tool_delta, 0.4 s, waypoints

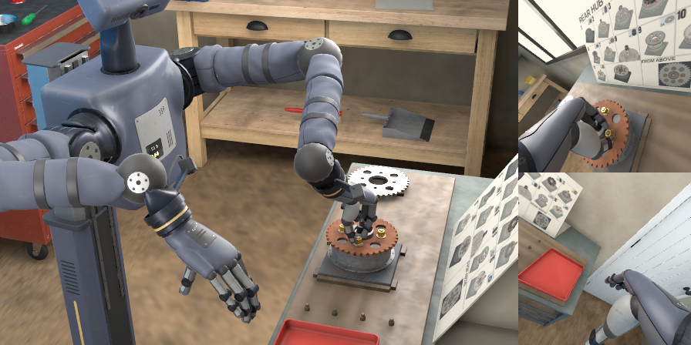R -89 721 933, 0 100 0, 91 0 -42, 96, tips 15 -12 123, 21 106 124, 4 106 125, -13 107 122, -28 104 102. L 170 854 1294, 0 100 0, -81 0 -58, 6, tips 15 -32 124, 16 -62 125, 7 -44 64, -10 -42 56, -22 -41 52. Base. Camera 1826, -2 48 88, 100 4 0

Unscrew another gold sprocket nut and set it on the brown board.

R501500500 L500500500500500594503t500502500i499498500m500502506r500502506l501501504 B500500500
